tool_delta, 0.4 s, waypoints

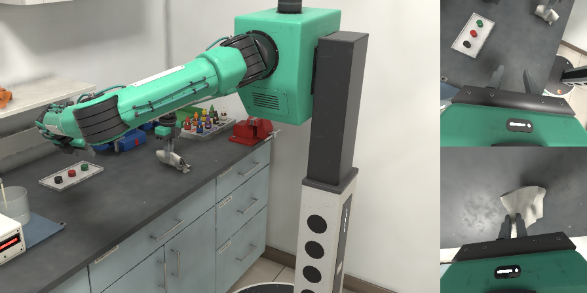R -198 751 1686, 0 100 -1, 51 1 86, 11. L -435 614 1377, 19 77 61, 96 0 -30, 45. Base. Camera 832, 0 39 92, 100 -1 0

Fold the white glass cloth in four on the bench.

R500515461497500499495 L500500500 B500500499
